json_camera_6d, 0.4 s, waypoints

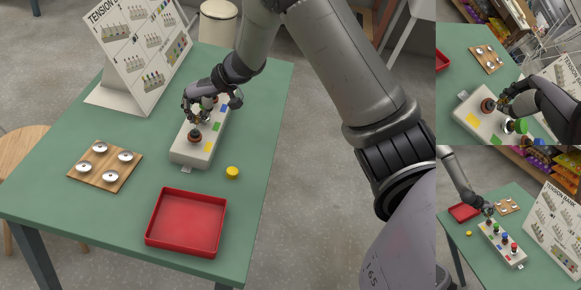R -51 -64 912, -10 71 70, -96 -24 11, 7, tips 12 27 104, 20 46 106, 5 48 105, -8 34 51. Base. Camera 724, 10 -71 -70
{"arm": {"position": [-0.051, -0.064, 0.912], "rotation": [-0.252, 0.665, -0.703, -0.963, -0.244, 0.115], "gripper": 0.007, "thumb": [0.012, 0.027, 0.104], "index": [0.020, 0.046, 0.106], "middle": [0.005, 0.048, 0.105], "ring": [-0.008, 0.034, 0.051]}, "base": [0.000, 0.000, 0.000]}

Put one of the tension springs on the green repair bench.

{"arm": {"position": [-0.003, -0.056, 0.913], "rotation": [-0.252, 0.664, -0.703, -0.963, -0.244, 0.115], "gripper": 0.000, "thumb": [0.014, 0.034, 0.103], "index": [0.019, 0.043, 0.104], "middle": [0.005, 0.045, 0.104], "ring": [-0.008, 0.035, 0.049]}, "base": [0.000, 0.000, 0.000]}
